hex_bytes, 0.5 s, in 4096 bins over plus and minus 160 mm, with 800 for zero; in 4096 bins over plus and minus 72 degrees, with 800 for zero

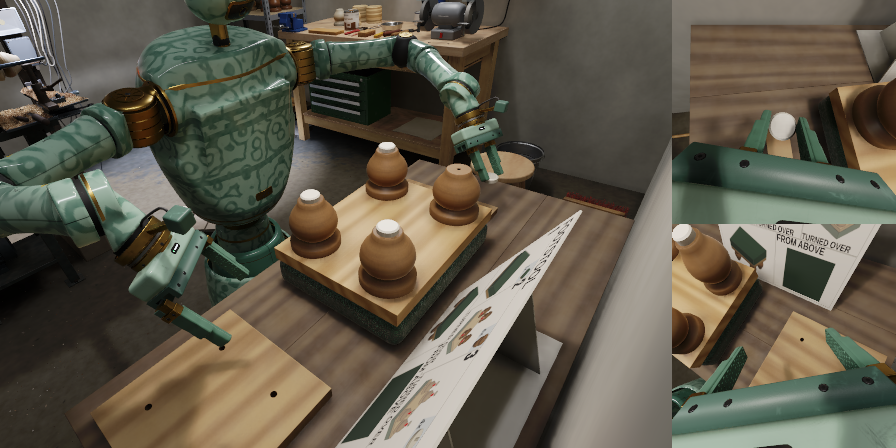R -175 391 374, 61 79 0, -1 0 -100, 110. L 341 470 827, 31 78 -54, -87 1 -49, 36. Base. Camera 568, -4 58 81, 100 7 0

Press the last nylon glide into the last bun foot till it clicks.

800800800800800800000BDAA1C4197D580182FC36800800800
